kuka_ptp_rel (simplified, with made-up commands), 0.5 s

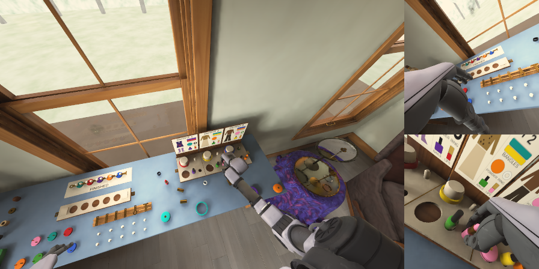R joints -7 14 88 -3 -45 29, 442 -394 41, 4 1 -100, 94 -35 3, 13, tips 15 33 124, 22 62 125, 5 60 125, -12 43 56, -28 40 51. L joints -13 43 124 28 -68 24, 430 400 239, 0 0 -100, -100 0 0, 96, tips 15 12 123, 26 -105 124, 5 -106 125, -16 -106 122, -40 -102 103. Torso joints 584. Base. Camera 219 -43 908, 47 -35 -81, -59 -81 0

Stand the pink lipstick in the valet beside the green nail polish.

R: PTP_REL {A1 0.09, A2 -0.07, A3 -0.27, A4 -0.06, A5 0.19, A6 -0.01}
R: GRIP(15.0)
R: SET_thumb({thumb_x -1.1, thumb_y -10.4, thumb_z 2.9})
R: SET_index({index_x 0.0, index_y 7.0, index_z 1.9})
R: SET_middle({middle_x 0.0, middle_y 5.3, middle_z 2.0})
